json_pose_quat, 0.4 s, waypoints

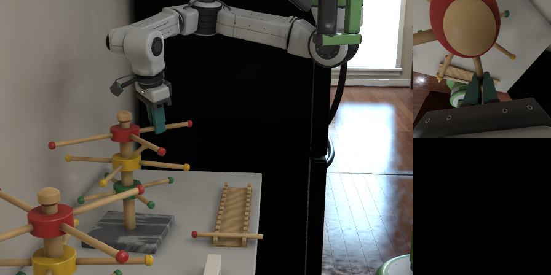R 802 -7 279, -14 -22 -96, 32 -93 17, 11. Base. Camera 1017 1441 671, -22 -93 -28, -97 23 -1
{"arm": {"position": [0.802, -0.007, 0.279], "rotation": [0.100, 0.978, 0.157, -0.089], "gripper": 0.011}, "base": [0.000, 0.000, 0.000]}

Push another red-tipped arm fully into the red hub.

{"arm": {"position": [0.807, -0.005, 0.279], "rotation": [0.120, 0.977, 0.156, -0.079], "gripper": 0.000}, "base": [0.000, 0.000, -0.001]}
